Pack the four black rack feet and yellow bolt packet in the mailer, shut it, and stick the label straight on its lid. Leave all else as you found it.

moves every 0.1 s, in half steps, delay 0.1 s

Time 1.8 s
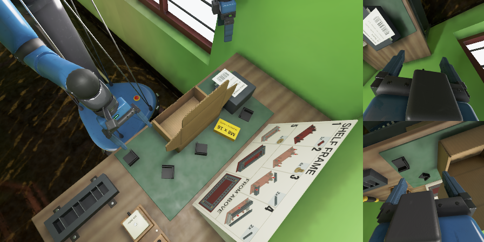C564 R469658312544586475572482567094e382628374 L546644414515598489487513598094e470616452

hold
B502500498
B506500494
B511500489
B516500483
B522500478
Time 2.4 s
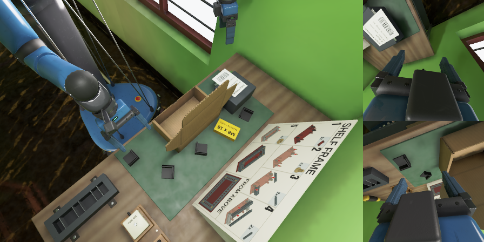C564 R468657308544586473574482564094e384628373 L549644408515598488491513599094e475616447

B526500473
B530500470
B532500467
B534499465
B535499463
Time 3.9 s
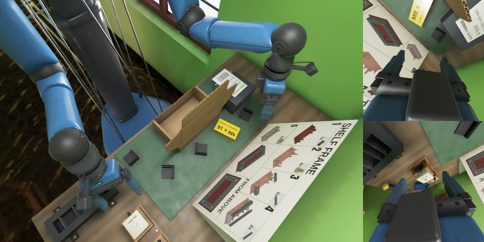C564 R463658263533586461591482538094e402628352 L571645333510598485522513597094e512616395

hold
hold
hold
hold
hold
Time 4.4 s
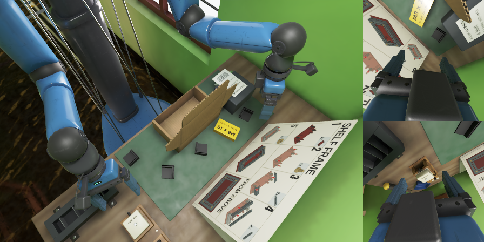C564 R462658264533586461591482537094e402628352 L570644333510598484522513597094e512616394

L492518482504504509494
L485536463505510517500
L481550449507514523500
L477554445507514527500
L473546451508514529500
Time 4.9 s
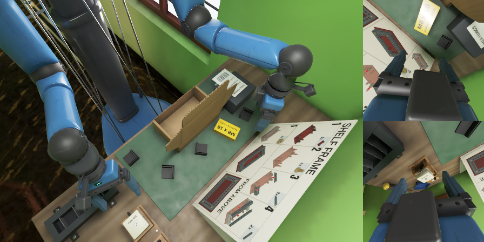C564 R462658264533586461591482537094e402628352 L566655323492599490529512595088e517610386

L466530466510514528500
L451498501511514526500
L438474534514512522500
L449496539511508515500
L467528525506504508500
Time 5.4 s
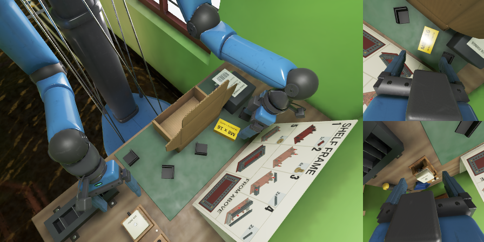C564 R463658263533586461591482537094e402628352 L554656324470595503537509592088e519607382

L486530512
hold
hold
hold
L498498501
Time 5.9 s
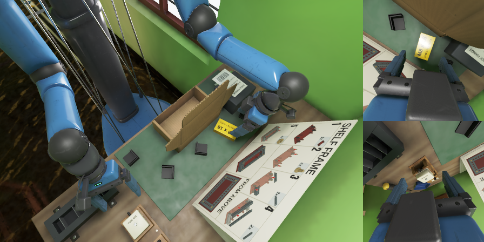C564 R463658263533586461591482537094e402628352 L552660325468595504538509592088e518608383

hold
L496498502
hold
hold
hold
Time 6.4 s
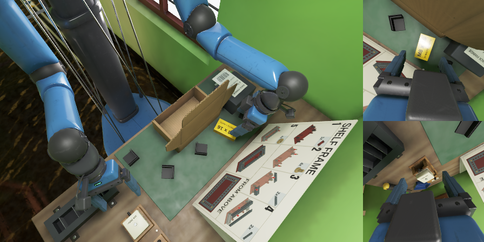C564 R463658263533586461591482537094e402628352 L552660325469595504538509592088e518608383

L496520502500498500500
L494542502
L494552502501498502500
L496550500500498500500
L496544500
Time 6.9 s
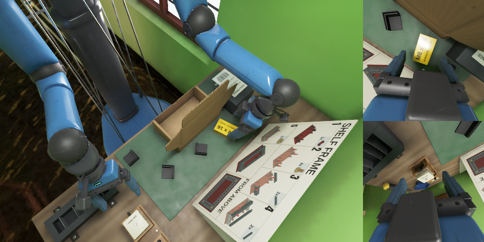C564 R462658263533586461591482537094e402628352 L551670325468595504536509593088e517609384

L494540500
L496534500
L496526502
L498512501
L498504501
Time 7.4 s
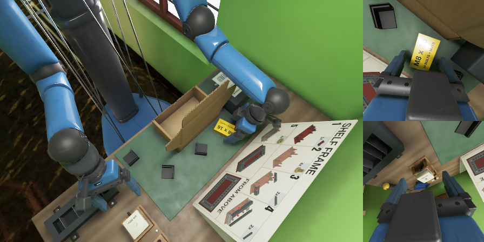C564 R462658263533586461591482537094e402628352 L549679326468595504536509593088e517609383

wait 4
L502500499
hold
hold
hold
L500500500500500500460
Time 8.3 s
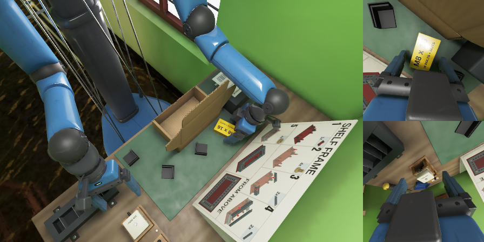C564 R463658263533586461591482537094e402628352 L550679325468595504536509593088e517609383

L500500500500500500460
L500498500500500500460
hold
L500500500500500500472
hold
hold
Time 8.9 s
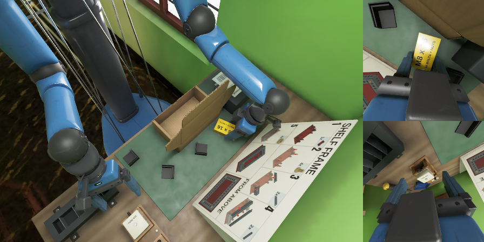C564 R462658263533586461591482537094e402628352 L550679325468595504536509593054e517609383

hold
L499490503
L501470502500500500493
L504448498
L508432499
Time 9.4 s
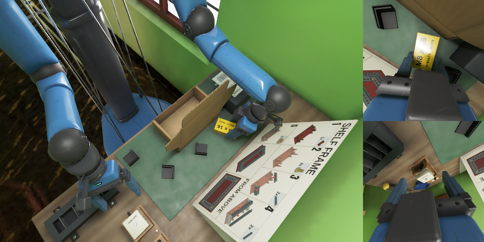C564 R463658263533586461591482537094e402628352 L550673325469595503536509593052e517609384

L509432501
L510440498
L506460500
L504482500
hold
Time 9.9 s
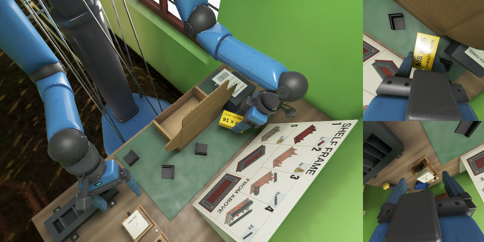C564 R463658263533586461591482537094e402628352 L552660325468595504536509593052e518608383

hold
L498498501
L494482492500496500500
L485454474499488498500
L473440451498476494500
L460442430494464492500
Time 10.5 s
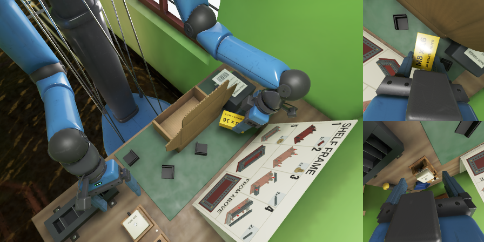C564 R463658263533586461591483537094e402628352 L550654321470595501530509595052e517608381

L448448418494456490500
L443456415494452492500
L438458418493450494500
L432456424491448495500
L426452438492448497500
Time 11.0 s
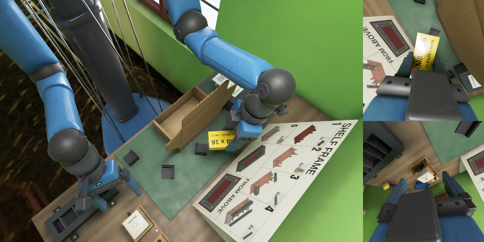C564 R463658263533586461591482537094e402628352 L535642299481597484487513598052e508608375

L418450450494446500500
L410452466494444502500
L404454484495444504500
L402462504493442505500
L404472525494440507500
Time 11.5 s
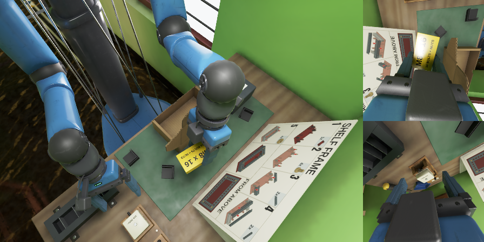C564 R463658263533586461591482537094e402628352 L513630289492596473444518581052e497610374

L411484546495438509500
L420498564494436511500
L435514579494436511500
L455526590496436510500
L481538595498434510500
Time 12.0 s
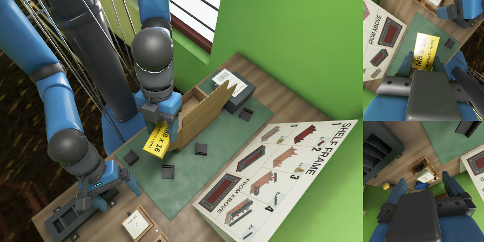C564 R462658263533586461591482537094e402628352 L490628303504594465407516534052e484620388

L508548596499434509500
L530554592499438509500
L547558582499440507500
L560560572498442505500
L569562562498444505500
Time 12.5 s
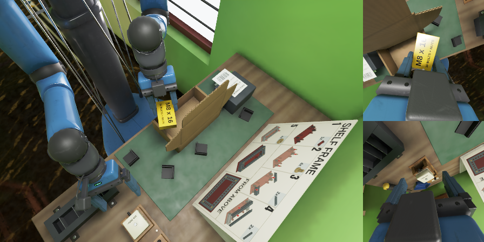C564 R463658263533586461591482538094e402628352 L496643330517594470405508470052e481627419

L570568553499450503500
L566576544498456501500
L555580533497466499500
L540582524497476499500
L525570513497484499500
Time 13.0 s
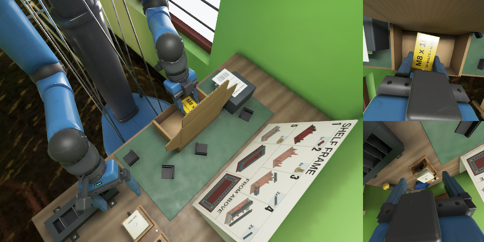C564 R463658263533586461591482537094e402628352 L513664342526594477425505434052e479628431

L511550506500492500500
L505534502500498500500
L503530501
L500522500
hold
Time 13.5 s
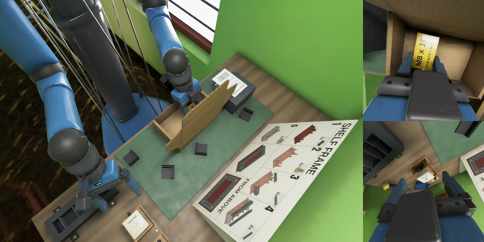C564 R463658263533586461591482537094e402628352 L516677344527594479429504429052e479627433

hold
hold
L500500500499500498514
hold
hold
L499498503
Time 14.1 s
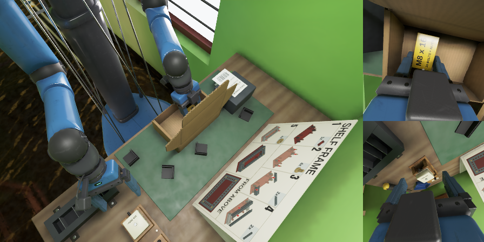C564 R463658263533586461591482537094e402628352 L516677343528594478429505429066e479627433

L499486503
L498464501
L498444501
L495432504
L492424508
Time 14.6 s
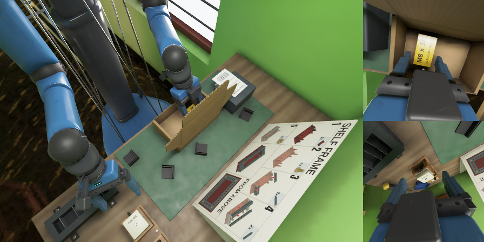C564 R463658263533586461591482537094e402628352 L515668344528594478429504430066e479627433

L491420510
L493426509
L494438507
L495458504
hold
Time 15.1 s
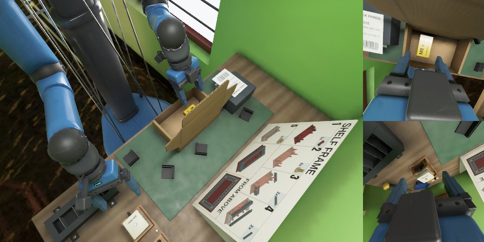C564 R462658263533586461591482537094e402628352 L513649346528593478429504430066e480628429

L500496500
hold
hold
L530500516501498502464
L561500531504498505500
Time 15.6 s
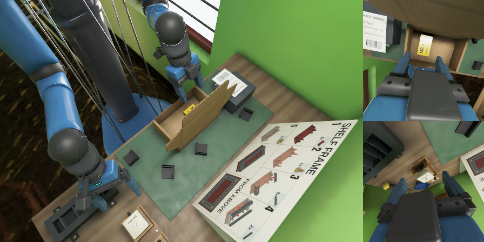C564 R462658263533586461591482537094e402628352 L516648347527594479430504429066e480628429

L576500542504498505500
L584500545504498505500
L588500546504498505500
L588500544504498505500
L587500542504498505500
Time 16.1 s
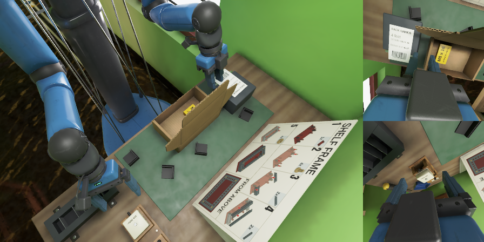C564 R463658263533586461591482537094e402628352 L539648359522596482430503428030e481628425

L591500536504498505500
L594500524504498505500
L591500505504498505500
L580502473505498507500
L565506443503498507500
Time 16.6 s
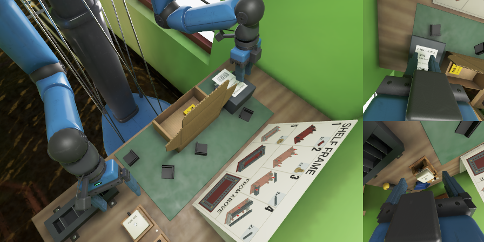C564 R463658264533586461591482537094e402628352 L563648362516598486431501427030e496626414

L545522427502496506500
L529540429503498503500
L515552453501500502500
L506554478
L500536494500500500500
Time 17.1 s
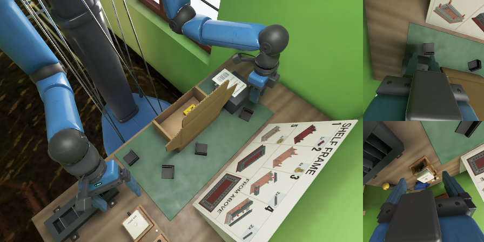C564 R463658263533586461591482537094e402628352 L571659347513598488432500426030e505622405

L497512499
hold
hold
L499522498
L500544496
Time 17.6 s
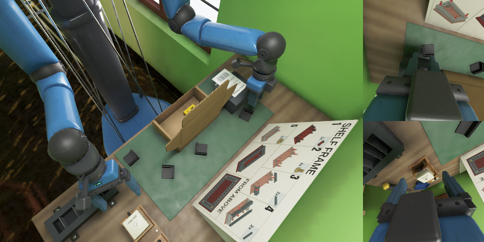C564 R462658263533586461591482537094e402628352 L571663347513598489432500426030e504622405

L498552496500502500500
L500548496
L501544497
L501538497
L502532499
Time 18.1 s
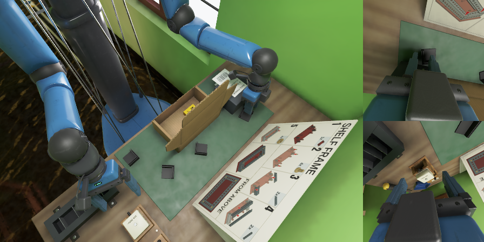C564 R463658263533586461591482537094e402628352 L571676346513599489432500427030e504623406

L502524499
L500514500
hold
hold
hold
L500498500500500500470
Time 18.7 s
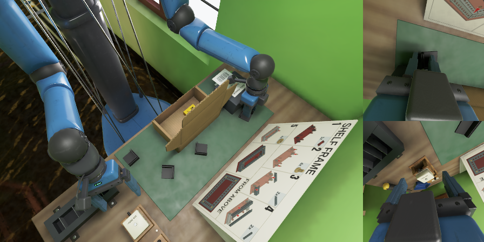C564 R463658263533586461591482537094e402628352 L571679346513598488432500427030e504623406

hold
hold
L500500500
hold
hold
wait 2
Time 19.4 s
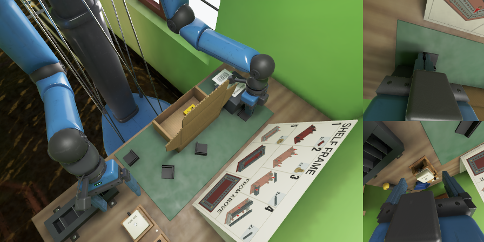C564 R463658263533586461591482537094e402628352 L571679346513598488432500427006e504623406

L500488500
L500470500
L499450503
L497434503
L495434504
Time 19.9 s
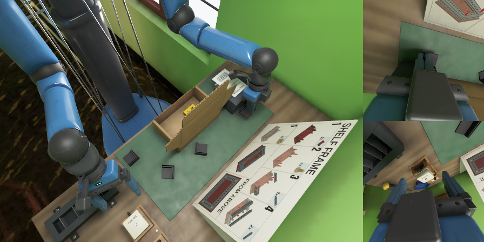C564 R463658263533586461591482537094e402628352 L571669346513598488432500427006e504622405

L495442504
L497462503
L500484500
hold
L500500500
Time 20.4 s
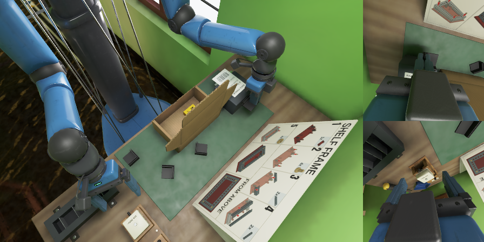C564 R463658263533586461591482537094e402628352 L570661347513599488432500427006e505622405

hold
L495484509
L490458522500502500500
L476450542
L461466568499502498500
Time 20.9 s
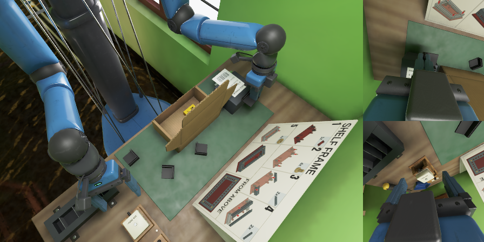C564 R463658263533586461591482537094e402628352 L569655350513598488431500428006e504622406

L440488575501504497500
L420500564501504497500
L408504534
L403506497500502500500
L404508466
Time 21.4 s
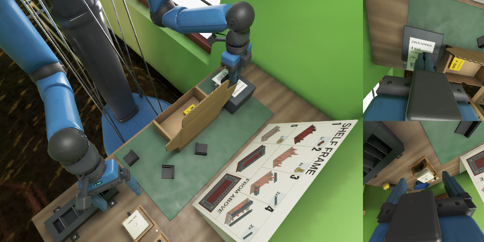C564 R462658264533586461591482537094e402628352 L546653363515598487429502430006e485628421

L408508450499502503500
L411506442
L414506438498502501500
L415510436496502502500
L414512434496502502500
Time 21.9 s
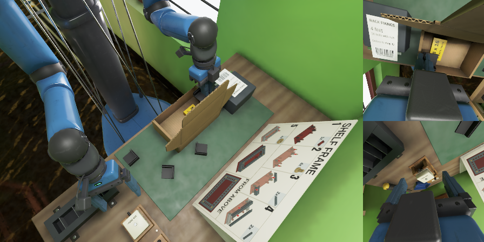C564 R463658263533586461591483537094e402628352 L524654350515598487428501431006e482628424

L418522434
L424538438498502501500
L438556450
L458570466
L476568480
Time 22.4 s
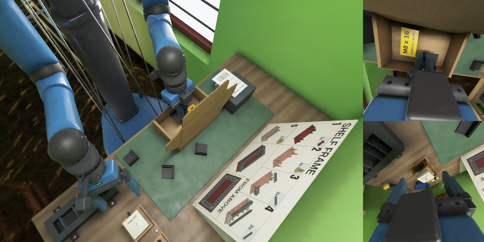C564 R462658263533586461591482537094e402628352 L504665335515598486427501431006e482628420

L490552491
L497536497
L499530498498500501500
L499522498
hold
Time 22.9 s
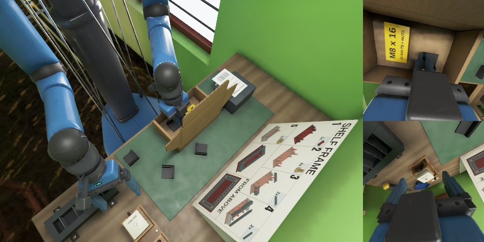C564 R463658263533586461591482537094e402628352 L502677333514598485427500431006e482628421

L500502500
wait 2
R500498500500500500460 L500498500500500500524
R500498500500500500460
R500500500500500500460
hold
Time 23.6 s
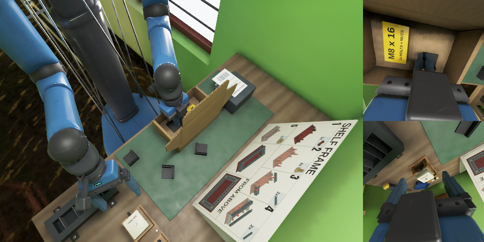C564 R463658263533586461591482537094e402628352 L502678333514598485427500431022e482628421

hold
R500498500500500500460
R500498500500500500464
hold
hold
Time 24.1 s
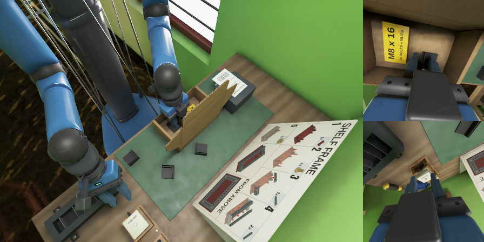C564 R463658263533586461591482537029e403628352 L502678333514598485427499431030e482628421

hold
R498498510507514495500 L500486500
R497494525517538484500 L501460502
R497492540525560477500 L508432508
R496490547530570474500 L516412517499500498500
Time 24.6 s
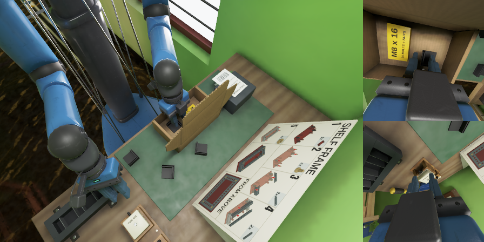C564 R462657268532587462595470510029e401628354 L503669334514598484427499431030e482628420

R496488547534576473500 L530410531498498496500
R497488549534578473500 L547426550500496494500
R497490549532578474500 L561442563501496491500
R497490549531578476500 L569454571499496492500
R496488547531580476500 L572462574499494492500
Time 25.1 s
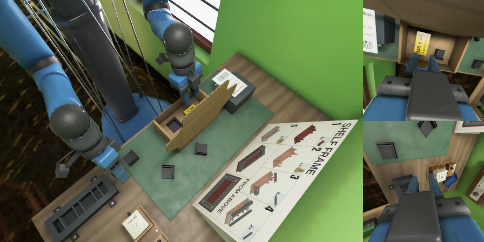C564 R461654280529590467570457443029e397627358 L514651345519597483429502430030e482628423

R496488547531580476500 L575468575500494489500
R496490547530580479500 L575468575500494489500
R496490547530580479500 L575468575498494490500
R496490547528582480500 L575468575498496490500
R496492547528582480500 L575470577500496489500
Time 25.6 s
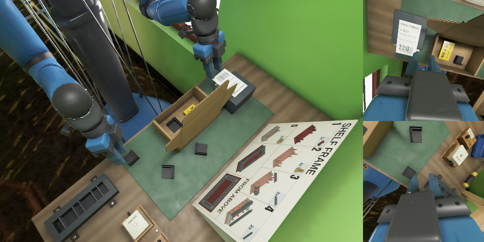C564 R460651294525593473499472404029e393627361 L535642365527594482433505426030e478628430

R498500546529582481500 L575468577500494489500
R498512546527582482500 L575468575498494490500
R502532536522568486500 L570470570498494490500
R504554520514542492500 L563472563499496492500
R502550506507520497500 L544482544500496494500
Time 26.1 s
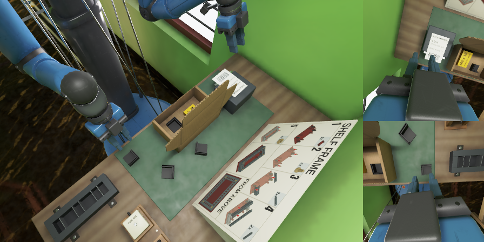C564 R460657305522595478432499426029e386625364 L556632387537591481437509423030e478628427

R500526500 L522492521
R500506500
hold
hold
hold
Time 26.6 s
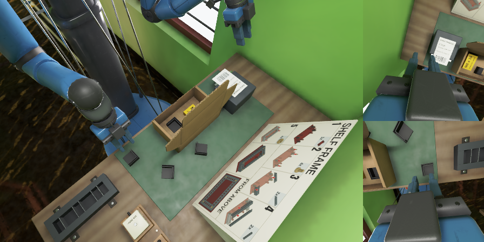C564 R460661305522595479430500428029e386625364 L558631389538591482438510422030e479628426

R504520498
R508542499499502498500
R508552499
R506550498500502500500
R505544496
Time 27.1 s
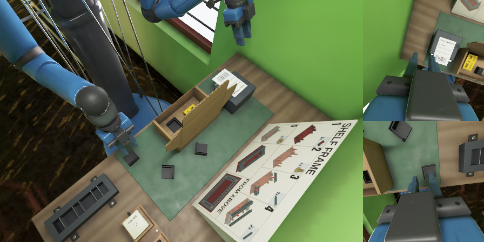C564 R462671305522595478429500429029e385625364 L558631389538591482438511422030e479628426

R505538496
R503532497
R502524499
R500514500
hold
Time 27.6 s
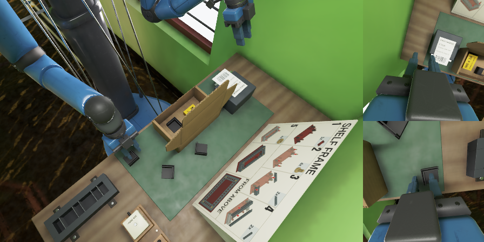C564 R463679304522595478429500429029e385625364 L558631389538591482438511422030e479628426

hold
hold
hold
R500500500500500500470
hold
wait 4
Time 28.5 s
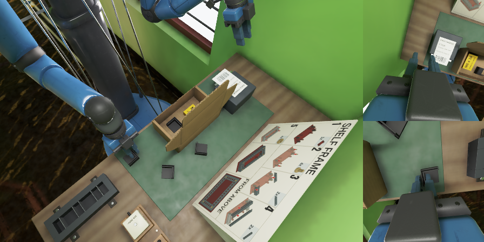C564 R463679304522595478429500429007e385625364 L558631389538591482438511422030e479628426

R500496500
R500478500
R499458503
R495442504
R494434507
